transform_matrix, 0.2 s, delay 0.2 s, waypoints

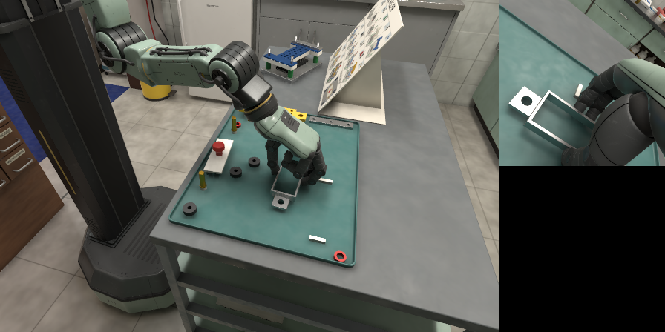R 632 -116 910, 0 0 -100, 100 1 0, 49, tips 19 21 148, 31 89 150, 8 89 150, -13 52 68. Camera 703 -604 1370, -24 70 -68, 94 34 1
matrix: -0.010 1.000 0.001 0.632 1.000 0.010 0.001 -0.116 0.001 0.001 -1.000 0.910; gripper: 0.049; thumb: 0.019 0.021 0.148; index: 0.031 0.089 0.150; middle: 0.008 0.089 0.150; ring: -0.013 0.052 0.068

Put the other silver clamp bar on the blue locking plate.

matrix: -0.021 1.000 0.007 0.631 1.000 0.021 -0.002 -0.117 -0.002 0.007 -1.000 0.903; gripper: 0.034; thumb: 0.020 0.036 0.146; index: 0.030 0.081 0.148; middle: 0.008 0.081 0.148; ring: -0.013 0.051 0.068
